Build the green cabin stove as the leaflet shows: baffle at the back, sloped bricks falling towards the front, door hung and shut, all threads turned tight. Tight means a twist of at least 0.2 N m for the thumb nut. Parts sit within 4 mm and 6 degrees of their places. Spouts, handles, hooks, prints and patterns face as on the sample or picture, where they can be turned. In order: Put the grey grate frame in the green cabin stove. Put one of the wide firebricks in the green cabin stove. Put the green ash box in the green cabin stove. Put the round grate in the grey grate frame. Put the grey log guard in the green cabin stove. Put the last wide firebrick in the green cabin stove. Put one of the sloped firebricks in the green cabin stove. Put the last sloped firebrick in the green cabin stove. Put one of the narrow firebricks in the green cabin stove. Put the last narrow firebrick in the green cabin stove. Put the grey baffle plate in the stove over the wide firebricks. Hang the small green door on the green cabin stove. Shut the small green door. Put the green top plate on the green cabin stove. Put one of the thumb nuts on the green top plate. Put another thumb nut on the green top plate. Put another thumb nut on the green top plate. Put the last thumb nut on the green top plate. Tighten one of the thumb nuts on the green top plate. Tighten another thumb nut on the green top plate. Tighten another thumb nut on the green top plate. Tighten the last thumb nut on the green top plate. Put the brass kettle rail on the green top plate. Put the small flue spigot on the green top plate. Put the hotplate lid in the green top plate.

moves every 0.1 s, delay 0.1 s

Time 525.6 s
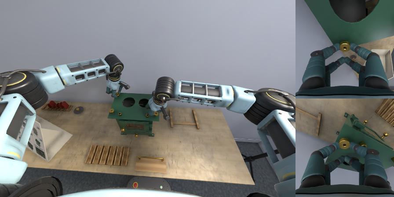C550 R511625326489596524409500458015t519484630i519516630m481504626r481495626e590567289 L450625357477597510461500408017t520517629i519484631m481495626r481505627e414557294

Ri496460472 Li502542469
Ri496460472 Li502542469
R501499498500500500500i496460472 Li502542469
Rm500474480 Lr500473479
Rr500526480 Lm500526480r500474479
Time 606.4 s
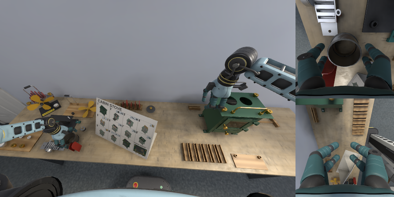C550 R575604323500600500495500400026t519479631i519521631m481521631r481479631e622555262 L368687307501600500505500600095t519556632i519445631m481444631r481556631e383573260

hold
hold
L500499499t500496499i500505500m500505500r500493500
Lt500490499i500511500m500511500r500487500
Lt500489500i500511500m500511500
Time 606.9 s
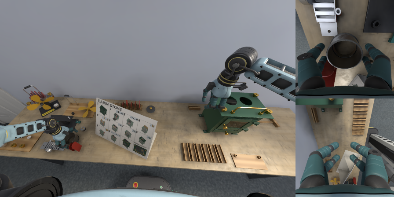C550 R575604323500600500495500400026t519479631i519521631m481521631r481479631e622555262 L368688307500600500505500600094t519555631i519445631m481445631r481555631e384574260

Lt500489500i500511500m500511500r500495500
Lt500495500i500504500m500504500r500495500
Lt500496500i500504500m500504500
Lt500492500i500514500m500514500r500485500
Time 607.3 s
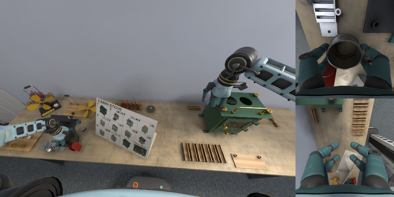C550 R575604323500600500495500400026t519479631i519521631m481521631r481479631e622555262 L368688307500600500505500600071t519543631i519456631m481456631r481544631e384574260

Lt500482498i500529496m500529496r500471496
L501498499t500477497i500536493m500536493r500464493
L501494500t500481497i500531494m500531494r500469494
L500488500t499485499i500525497m500524497r500475497
L500479501t499489499i500519498m500519498r500481498
L500471501t499492500i500515499m500514499r500485499
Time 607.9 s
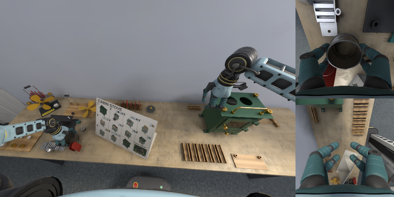C550 R575604323500600500495500400026t519479631i519521631m481521631r481479631e622555262 L368687307500600500505500600067t519541631i519458631m481458631r481542631e384573260

L500459501t500494500i500512499m500512499r500488499
L501450502i500511499m500511499r500489499
L508445504i500512499r500488499
L517445506t500492500i500514499m500514499r500486499
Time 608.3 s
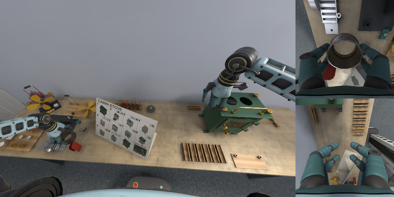C550 R575604323500600500495500400026t519479631i519521631m481521631r481479631e622555262 L368675308500600500505500600068t519542631i519457631m481457631r481542631e380566254

L533451509
L546457512
L556463514
L559466515
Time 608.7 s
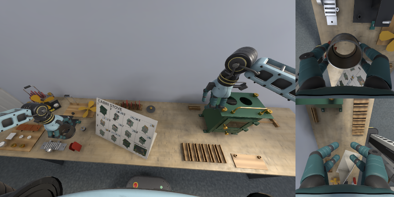C550 R575604323500600500495500400026t519479631i519521631m481521631r481479631e622555262 L377658312500600500505500600068t519542631i519457631m481457631r481542631e378561247

L560467515
L560467515e504497519
L560467514e506496523
L560467514e508495527
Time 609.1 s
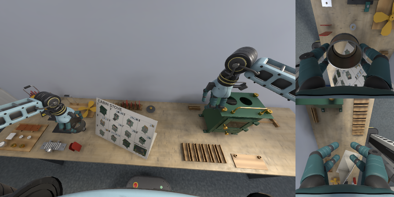C550 R575604323500600500495500400026t519479631i519521631m481521631r481479631e622555262 L396647317500600500505500600068t519542631i519457631m481457631r481542631e378560249

L560468513
L560468512
L561469509
L562470506
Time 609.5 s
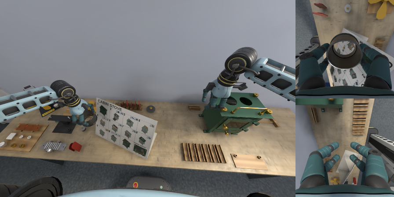C550 R575604323500600500495500400026t519479631i519521631m481521631r481479631e622555262 L417637322500600500505500600068t519542631i519457631m481457631r481542631e381558258

L563473501
L564475496e521494535
L565477491e523493534
L564479488e527491534
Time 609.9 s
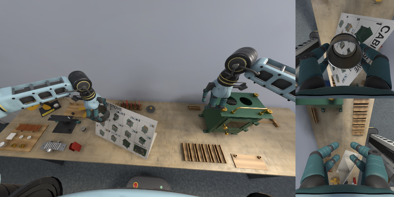C550 R575604323500600500495500400026t519479631i519521631m481521631r481479631e622555262 L438627324500600500505500600068t519542631i519457631m481457631r481542631e386557269

L564480486
L564481485
L564480484
L564481484
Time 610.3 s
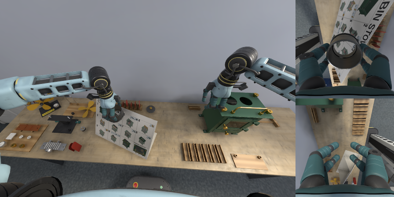C550 R575604323500600500495500400026t519479631i519521631m481521631r481479631e622555262 L460621320499600500505500600068t519542631i519457631m481457631r481542631e395554281

L562481485
L559482486
L550484488
L538488490
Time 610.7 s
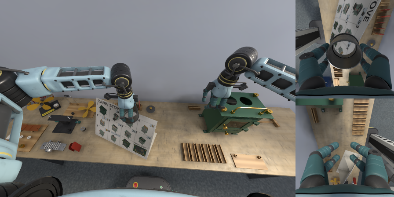C550 R575604323500600500495500400026t519479631i519521631m481521631r481479631e621555262 L482614316499600500505500600068t519542631i519457631m481457631r481542631e409552292

L523492493
hold
hold
hold
